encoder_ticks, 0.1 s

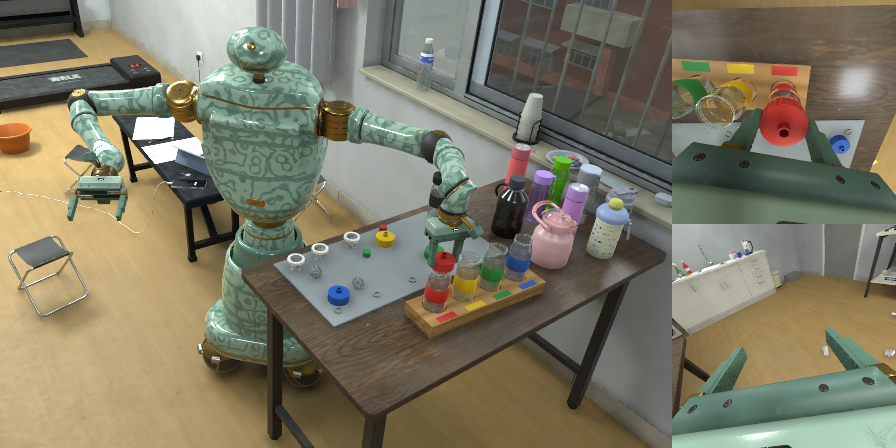R joints 71 84 -75 130 12 -36 -88, 558 -311 975, 92 25 -30, 26 -97 -1, 110. L joints 99 77 -80 72 128 -118 66, 478 592 944, 0 -1 -100, 51 -86 1, 59. Torso joints 244. Base. Camera 1777 494 1840, -84 -12 -54, -18 98 6
2853,2999,1190,3522,2186,1634,1042,110,3176,2922,1133,2867,3499,701,2798,59,244,0,0,2048

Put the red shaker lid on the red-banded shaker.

2853,2999,1190,3522,2186,1634,1042,110,3171,2923,1132,2868,3495,710,2794,49,244,0,0,2048
